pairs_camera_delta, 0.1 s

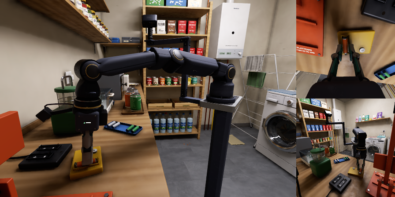R -164 155 374, -10 98 20, -36 -22 91, 19. Camera 288, 0 -97 -24

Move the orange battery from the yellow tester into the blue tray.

position x=+1 y=+7 z=+1 rotation rx=+0.0 ry=-0.1 rz=-0.1
